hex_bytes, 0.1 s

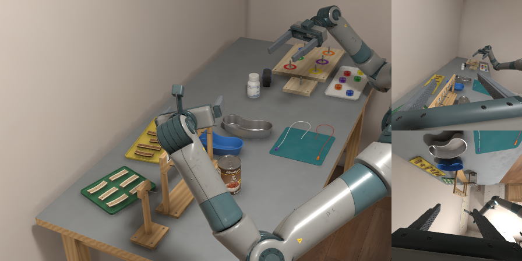R 275 738 1685, -73 27 -63, 64 -3 -77, 100. L -28 669 1203, 15 27 95, 97 -24 -9, 128. Base. Camera 1051, -2 53 85, 100 4 0

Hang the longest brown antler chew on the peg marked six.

81476D8FC88C86285A49F800800800800800800000800800800
